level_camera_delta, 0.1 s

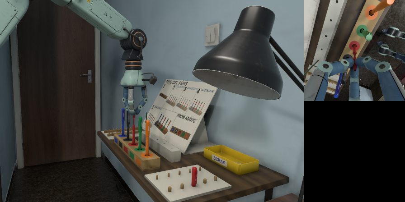R -61 148 819, 3 100 -1, -93 2 -37, 4, tips 0 -9 145, 9 6 146, -8 5 145. Base. Camera 309, 0 13 99, 100 -2 0

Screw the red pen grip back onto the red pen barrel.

R500506500500500500496t501510494i485491491m512494493
